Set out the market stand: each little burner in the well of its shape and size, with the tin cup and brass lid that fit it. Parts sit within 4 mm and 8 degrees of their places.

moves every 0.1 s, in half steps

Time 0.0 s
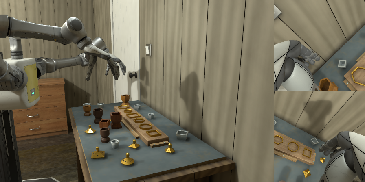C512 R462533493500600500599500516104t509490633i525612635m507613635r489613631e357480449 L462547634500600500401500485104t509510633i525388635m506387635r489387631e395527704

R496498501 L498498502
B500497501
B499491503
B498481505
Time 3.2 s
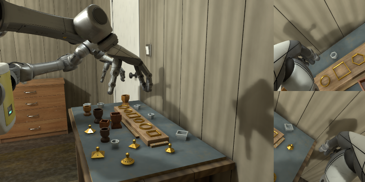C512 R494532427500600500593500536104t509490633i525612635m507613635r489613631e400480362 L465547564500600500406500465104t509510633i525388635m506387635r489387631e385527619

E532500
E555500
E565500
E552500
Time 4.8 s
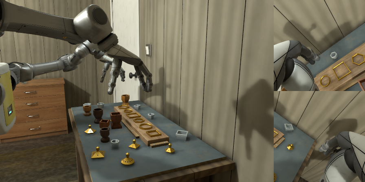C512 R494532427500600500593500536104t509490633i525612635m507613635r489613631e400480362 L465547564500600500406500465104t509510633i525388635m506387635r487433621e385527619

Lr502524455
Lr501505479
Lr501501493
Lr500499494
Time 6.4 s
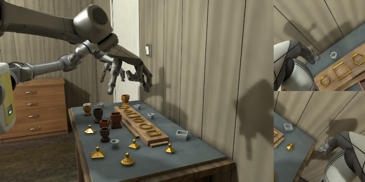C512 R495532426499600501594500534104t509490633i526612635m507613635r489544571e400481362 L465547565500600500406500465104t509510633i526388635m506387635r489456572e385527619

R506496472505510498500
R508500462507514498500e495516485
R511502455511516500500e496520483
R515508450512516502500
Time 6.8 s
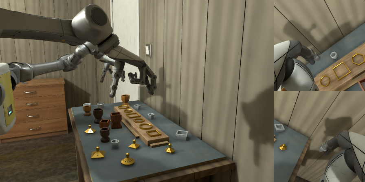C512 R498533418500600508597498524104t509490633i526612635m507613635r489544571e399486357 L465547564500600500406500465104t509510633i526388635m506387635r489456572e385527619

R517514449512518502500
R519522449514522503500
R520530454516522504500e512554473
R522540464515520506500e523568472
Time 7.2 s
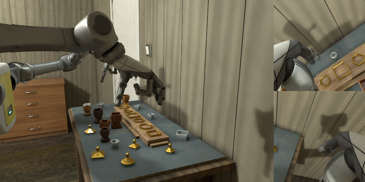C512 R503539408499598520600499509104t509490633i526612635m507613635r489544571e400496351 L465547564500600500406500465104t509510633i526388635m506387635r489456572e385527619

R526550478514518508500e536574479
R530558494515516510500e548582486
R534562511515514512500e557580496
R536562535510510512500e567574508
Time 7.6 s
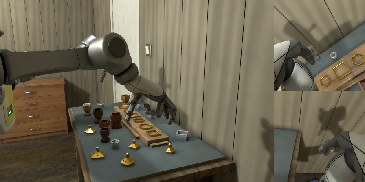C512 R511552408494595532600507498104t509490633i526612635m507613635r489544571e408510348 L465547564500600500406500465104t509510633i526388635m506387635r489456572e385527619

R537562555507508511500e575564522
R537558572505506510500e583554536
R536548586501504509500e587542548
R534540596497500507500e584532555
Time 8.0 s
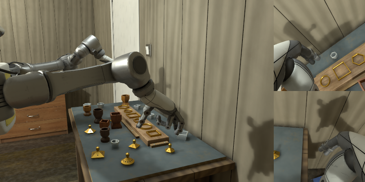C512 R519564425487593534599516494104t509490633i526612635m507613635r489544571e425522355 L465547564500600500406500465104t509510633i526388635m506387635r489456572e385527619

R529530603492498505500e582514565
R526520606489498502500e577500572
R522508605485498499500e572490576
R517498601484498496500e566482581
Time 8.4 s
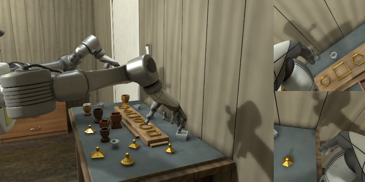C512 R525568447484595525598518495104t509490633i526612635m507613635r489544571e441522370 L465547565500600500407500465104t509510633i526388635m506387635r489456572e385527619

R514488593483498494500e556474579
R511482583482498491500e547468578
R510478574483498489500e538464574
R508474563483500487500e530460569
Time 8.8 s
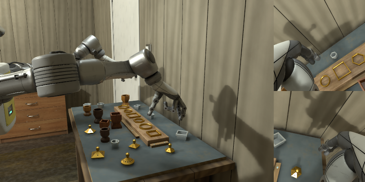C512 R529565464490599512599511494104t509490633i526612635m507613635r489544571e451515386 L465548565500600500406500465104t509510633i526388635m506387635r489456572e385527619

R505472553483500487500e523464562
R505472544485500488500e518470554
R504476534489500489500e513474545
R502480524492500493500e508480535
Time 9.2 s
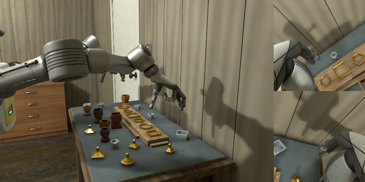C512 R531560472498600502600502493104t509490633i526612635m507613635r489544571e455507397 L465548565500600500406500465104t509510633i526388635m506387635r489456572e385527619

R500484517494500493500e507488526
Re504492517
R497496501
hold
hold
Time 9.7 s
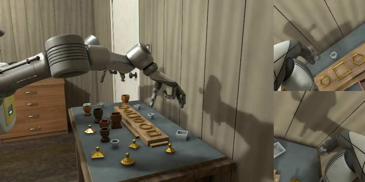C512 R531559474500600500600500493104t509490633i526612635m507613635r489544571e455504399 L465547565500600500406500465104t509510633i526388635m506387635r489456572e385527619

hold
hold
R496496500
hold
R496496500
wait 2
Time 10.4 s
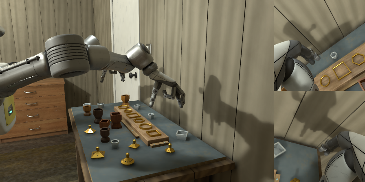C512 R531558474500600500600500493104t509490633i526612635m507613635r489544571e455504399 L465547565500600500406500465104t509510633i526388635m506387635r489456572e385527619

L497504490t500497501i500501501m500501500
L496510477t501494501i500505501m500504500
L494522459500498500500t501491501i500508501m500508500
L495532440500496500500t502490500i500509500m500510500
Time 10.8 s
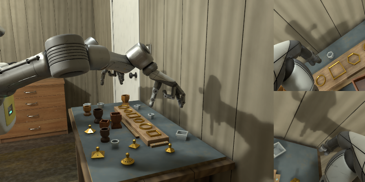C512 R531558474500600500600500493104t509490633i526612635m507613635r489544571e455504399 L464550560500600500407500464094t510504634i525396637m506392635r489456572e388528617

L495542423500492500500t502491499m500510500e544504463
L493550412500490500500t501491500m500510500e546488458
L492552407500488500500t501496500i500503499m500505500e549474450
L492550407500488500500t501496500i500507499m500505500e552472441
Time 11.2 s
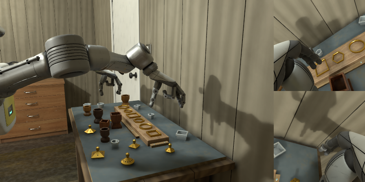C512 R531558474500600500600500493104t509490633i526612635m507613635r489544571e455504399 L464562539500600500410500456074t511493634i525402636m506404635r489456572e398526608

L492550407500488500500i500499500m500501500e552474436
L492552407498488499500t501486499i500503500m500508499r500500498e551472427
L492552407498488499500t500499500m500502500r500500499e552488424
L492550409500488500500i500503499m500501500e551490417
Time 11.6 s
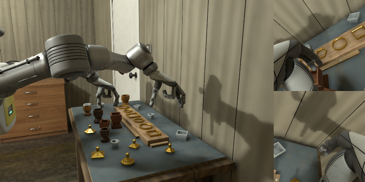C512 R531558473500600500600500493104t509490633i526612635m507613635r489544571e455504399 L462574519500600500415500448062t513486634i525406636m506409635r489456570e409521592

L493552412500488500500t499503501m500500501r500500501e547492411
L492550414498490499500t500502500i500502500m501500500e538486410
L493546429498492499500t500501500e530498428
L493540450m500499500e522518448
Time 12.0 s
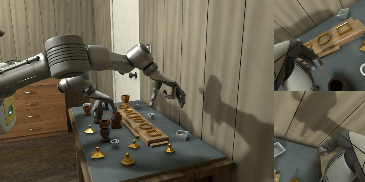C512 R531558473500600500600500493104t509490633i526612635m507613635r489544571e455504399 L462584503500600500418500442065t512489634i525408635m507409635r489456571e418518573

L495532474e512524473
L497522490
L498512499
L497502501
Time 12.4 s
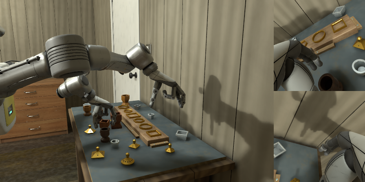C512 R531558474500600500600500493104t509490633i526612635m507613635r489544571e455504399 L461590499500600500419500442065t512490634i525408635m507408635r489456571e420522569

hold
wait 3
L495496502
hold
hold
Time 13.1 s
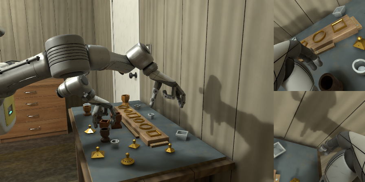C512 R531558473500600500600500493104t509490633i526612635m507613635r489544571e455504399 L461589499500600500419500442065t512490634i525408635m507408635r489456571e420522570

hold
L497508501t501497500i500503500m500504500
L497518501500498500500t501495500i500505500m500505500
L499524504i500505500m500505500
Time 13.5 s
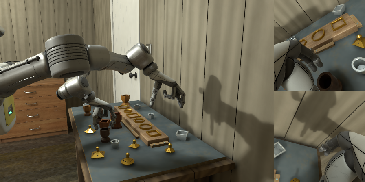C512 R531558473500600500600500493104t509490633i526612635m507613635r489544571e455504399 L461592499500600500419500442060t512487634i525411635m507411635r489456571e420523569

L499528504t501496500i500505500m500505500
L497526501t501496500i500505500m500505500
L496520500t501496500i500505500m500505500
L497512501t501496500i500505500m500505500
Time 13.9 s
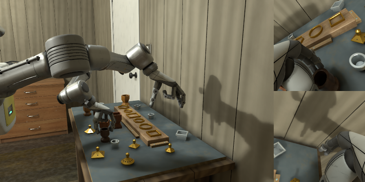C512 R531558473500600500600500493104t509490633i526612635m507613635r489544571e455504399 L461598499500600500419500441047t513482634i525418635m507418635r489456571e420527569

L497506501t501496500i500505500m500505500
L497502501t501496500i500505500m500505500
Lt501496500i500505500m500505500
Lt500501500i500502500m500505500
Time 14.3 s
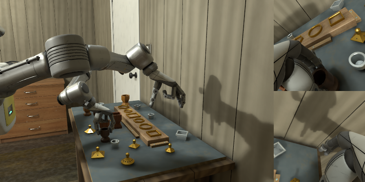C512 R531558473500600500600500493104t509490633i526612635m507613635r489544571e455504399 L461598499500600500419500441039t514479634i526423636m507424636r489456571e420528569

Li500500499m500505500
Lt500495499i500502499m500501499
Lt501491499i500504500m500501499r500500497
Lt501494499i500502500m500499499
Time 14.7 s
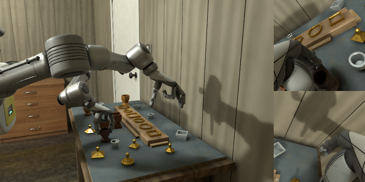C512 R531558473500600500600500493104t509490633i526612635m507613635r489544571e455504399 L461598499500600500419500441038t514478634i526423636m507425635r489456570e420528569

Li500503500m500501500r500500497
Lt500495499i499504499r500500497
Lr500500497
L497496501t500494499i499505499m500502499r500500497
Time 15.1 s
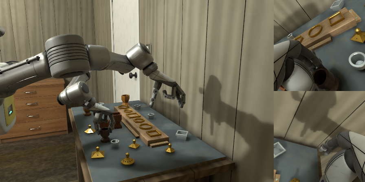C512 R531558473500600500600500493104t509490633i526612635m507613635r489544571e455504399 L461598499500600500419500441037t514478634i526423635m507425635r489456566e420528569

L497486501r500499498
L497472501
L499448508e495466509
L502428518e489450517
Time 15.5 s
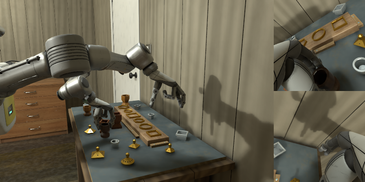C512 R531558473500600500600500493104t509490633i526612635m507613635r489544571e455504399 L462590501500600500419500441037t514478634i526423635m507425635r489455564e420524570

L506418541
L512418564t500493500r500499499
L519432584t500493499r500499498
L520452595t500492499i499505499m500502500r500499498
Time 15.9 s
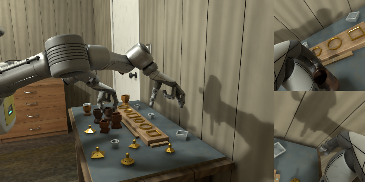C512 R531558474500600500600500493104t509490633i526612635m507613635r489544571e455504399 L465575515500600500419500441037t514478634i526423635m507425635r489454563e414514582

L521466602t500491499i499506499r500499498e454482577
L522476607t500492499
L524484607t500492499m500503499r500500498
L524490607
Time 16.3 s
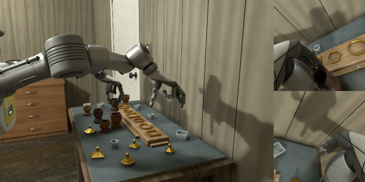C512 R531558473500600500600500493104t509490633i526612635m507613635r489544571e455504399 L471571538499600500419499441037t514478634i525423635m507426635r489454561e403511598

L523496609t500492499r500500499
L525498610t500491498e454506553
L523500609501500498500t500491498e457506546
L522500607t500491499e458510542
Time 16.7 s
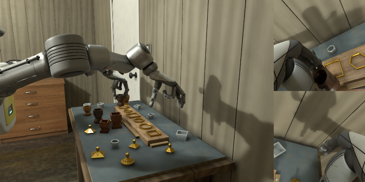C512 R531558474500600500600500493104t509490633i526612635m507613635r489544571e455504399 L476571559499600500419499442037t514477634i525423635m507426635r489454560e393513610

L524506607t500492499e462516537
L524514607t500492499e469520531
L521526602t500491499e472524528
L518538593t500491499m500502500
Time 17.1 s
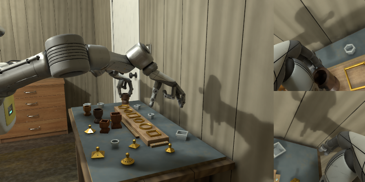C512 R531558474500600500600500493104t509490633i526612635m507613635r489544571e455504399 L482575585499600500419499442037t514478634i525423635m506426635r489454560e385516617

L514548570t500491499
L509552544t500492498
L503542520t500492498
L499528504t500492498
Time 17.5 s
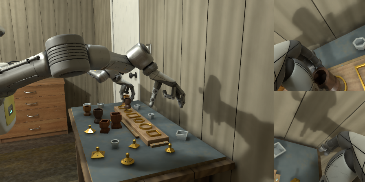C512 R531558474500600500600500493104t509490633i526612635m507613635r489544571e455504399 L484585593500600500419500442037t514477634i525423635m507425636r489454560e383523620

L496512499t500492499m500502499
Lt500494499i500505499m500501499r500500501
L498498499t500494499
Lt500494499r500501502
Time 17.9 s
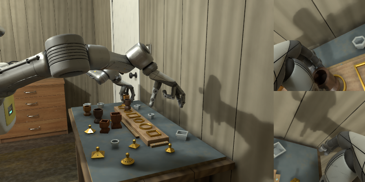C512 R531558474500600500600500493104t509490633i526612635m507613635r489544571e455504399 L484586593500600500419500442037t514478634i526424635m507425635r489454561e383524620

Lt500494499
Lt500494499
Lt500494499r500500501
L497498497t500494499m500501500
Lt500494499
hold
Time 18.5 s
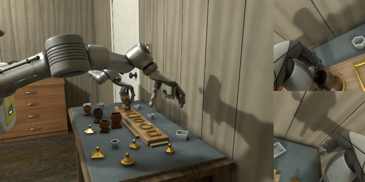C512 R531558474500600500600500493104t509490633i526612635m507613635r489544571e455504399 L484586593500600500419500441037t514478634i526424635m507425635r489454563e383524620

L498496499
hold
L500500500
L501504498
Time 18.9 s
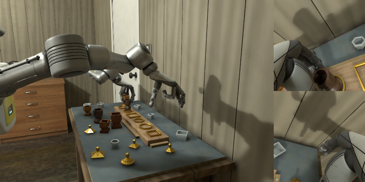C512 R531558474500600500600500493104t509490633i526612635m507613635r489544571e455504399 L484586593500600500419500441037t514478634i526424635m507425635r489454563e383524620

L501508498
L501510498
L498510499
L498508499
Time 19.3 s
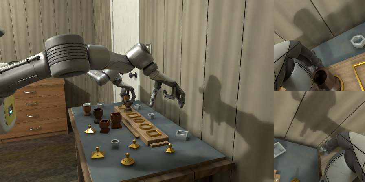C512 R531558474500600500600500493104t509490633i526612635m507613635r489544571e455504399 L484589593500600500419500441037t514478634i526424635m507425635r489454563e384526620

L498506499
L498504499
hold
hold
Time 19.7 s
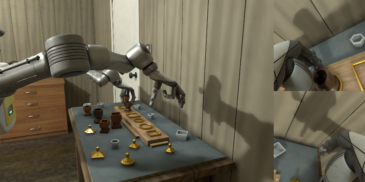C512 R531558474500600500600500493104t509490633i526612635m507613635r489544571e455504399 L484590593500600500419500441037t514478634i526424635m507425635r489454563e384526620

hold
R502504505t501505501i500496501m500497500 L496500499t500497500i499502500
R511512517500502500500t501509501i500493501m500493500 Lt500499500i500501500m500501500
R522526532500504500500t502511500i500490500m500490500 Lt500501500i500499500m500499500
R534538545500508500500t502509500i500490500m500489500 L499498502
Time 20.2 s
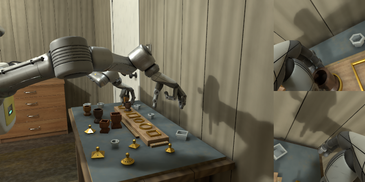C512 R533560476500600500600500492094t510497634i526606636m506608635r489544571e457506404 L484590592500600500419500441038t514479634i526423636m507425635r489454563e384527620

R545550557500514500500t500502500i500501500m500498500 L499488502t500501500i500499500m500498500
R550556566501518498500t500514501i499494501m500492500r500500498 L498476499t500501500i500499500m500498500e504484495
R548562570501520498500t500502500i500498499m500498500r500499500 L493460489500502500500t499504500i500495500m500495500e505474493
R547564567499520497500i500499499m500497500r500500501 L490450475500506500500t499507500i500491500m500490500r500501504
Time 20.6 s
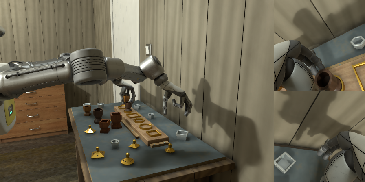C512 R544574491499600500598501480072t512509635i525597636m506597635r489544570e463515424 L484586592500600500419500442043t513481634i526420636m507422635r489454563e384523620

R545568562499520497500i500500499 L484452453500512500500t498510500i500489500m500488500r500501505
R541572554501518498500i500499500 L477462431500518500500t498511500i500489500m500487500r500501506
R529568541501514496500 L473476413500522500500t498511500i500489500m500489500r500501504
R519560524500510496500e491554576 L470488403499524502500t498510500i500490500m500490500r500501503e518494486
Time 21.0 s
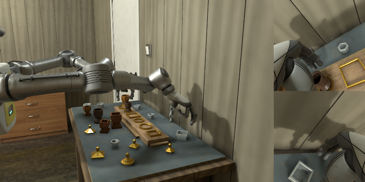C512 R553587502498600500595502468077t511505634i525598635m506598635r489544572e465528447 L481578581501600500413501450067t512492634i526408636m507408636r489456569e384519619

R507544509e492536548 L470498399499526502500t499505500e522494483
R501526503 L470504399500526500500
L470508403500524500500
R496502499 L472512410499522502500
